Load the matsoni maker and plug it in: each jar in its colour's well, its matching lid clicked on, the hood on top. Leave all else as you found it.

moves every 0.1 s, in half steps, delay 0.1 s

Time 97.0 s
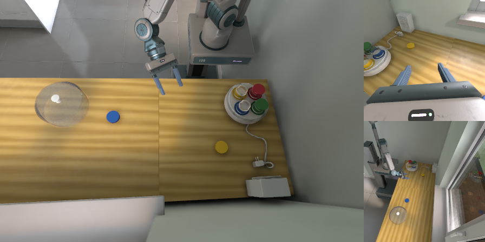C570 R501661339540559430414499450070e527564419

R382524478498532499500
R386540479500532500500
R391552479499532502500
R397564481497532501500
R400570483498530499500e432552481
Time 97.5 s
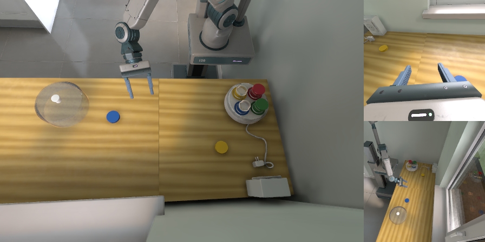C570 R472668334520559421403499475070e513572413

R402572484498530499500
R403570482499530502500
R407568483499530502500
R415564485500528500500
R433550491498522499500
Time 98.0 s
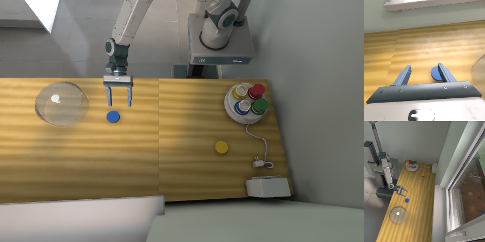C570 R444688330497558418400500504070e494589407

R455532493500514500500
R479516496499508502500
R495504497
hold
hold
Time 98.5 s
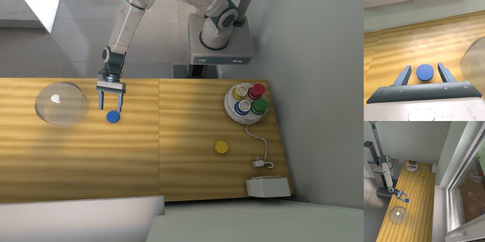C570 R436694329489557419401500513070e491593406

hold
hold
R500500500
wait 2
R500518493500500500510
R500538486
R500550481
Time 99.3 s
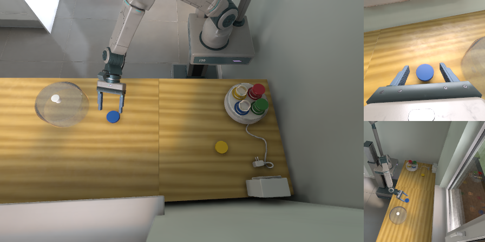C570 R436697327489557419401500513080e490596405

R499546483
R498536487
R499528490
R499514494
hold
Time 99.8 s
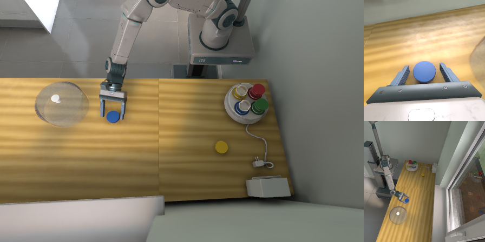C570 R436706324489557419401500513080e487602402

hold
hold
R500500500500500500460
R500500500500500500460
R500500500500500500460
R502500501500500500490
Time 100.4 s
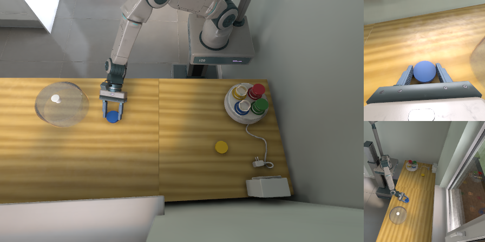C570 R435706324489557419401500513059e486603402

R502500501500500500490
R500500500500500500490
hold
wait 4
R504472500500498500500
R513442501500496500500
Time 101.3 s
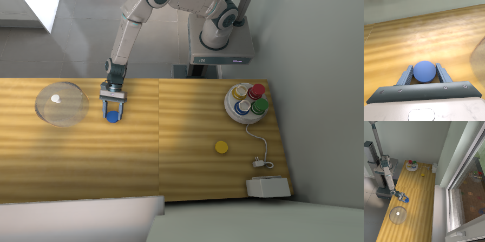C570 R436705324490557419401500512059e487602402

R540420504500486500500
R566416503500476500500
R584416505501470498500
R590418506501468498500
R592418507501466498500
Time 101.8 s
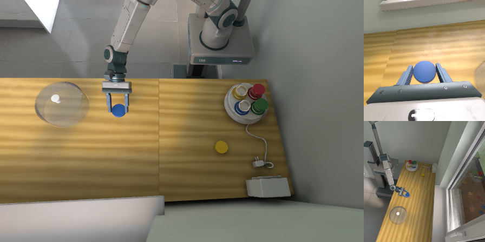C570 R449686325503557418400500496059e496589406

R591418509502466501500
R594420509502466501500
R598426509500466500500
R604438510501464498500
R610452512501464498500
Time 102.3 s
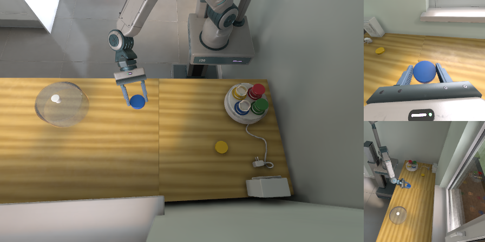C570 R473666327526558423405499468059e510575410

R619470510500464500500
R621486509500466500500
R622496512500466500500
R622498512500466500500
R621500514501466498500
